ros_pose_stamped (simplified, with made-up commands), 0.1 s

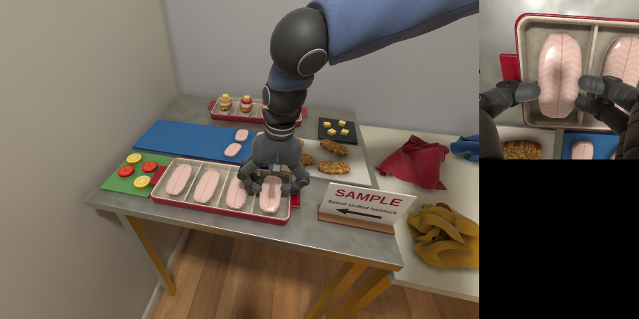R 515 -104 34, 0 0 -100, 25 97 0, 45, tips 0 -35 159, 15 32 160, -15 32 160. Base. Head -2 41. Camera 139 -8 474, 75 -3 -66, -4 -100 0
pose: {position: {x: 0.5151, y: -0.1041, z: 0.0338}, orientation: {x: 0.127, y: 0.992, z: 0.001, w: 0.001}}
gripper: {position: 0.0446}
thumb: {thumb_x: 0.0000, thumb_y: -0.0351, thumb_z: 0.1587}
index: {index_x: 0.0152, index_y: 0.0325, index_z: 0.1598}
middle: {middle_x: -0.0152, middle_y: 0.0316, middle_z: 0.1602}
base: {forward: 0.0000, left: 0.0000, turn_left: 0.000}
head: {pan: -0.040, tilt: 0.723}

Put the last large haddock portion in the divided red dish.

pose: {position: {x: 0.5148, y: -0.1043, z: 0.0312}, orientation: {x: 0.126, y: 0.992, z: -0.001, w: -0.001}}
gripper: {position: 0.0296}
thumb: {thumb_x: 0.0000, thumb_y: -0.0307, thumb_z: 0.1571}
index: {index_x: 0.0152, index_y: 0.0276, index_z: 0.1583}
middle: {middle_x: -0.0152, middle_y: 0.0275, middle_z: 0.1586}
base: {forward: 0.0000, left: 0.0001, turn_left: 0.000}
